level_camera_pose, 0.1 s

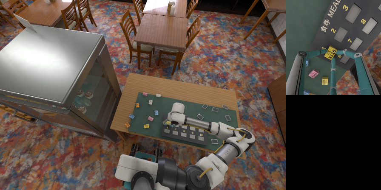R 216 1070 301, -6 100 -6, -22 -7 -97, 29, tips 0 -30 200, 14 8 200, -14 8 200. Base. Camera 1126, 0 88 48, 100 0 0
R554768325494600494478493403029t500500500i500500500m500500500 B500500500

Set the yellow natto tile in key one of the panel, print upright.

R555768325497600496478495403014t500509498i496493498m504493498
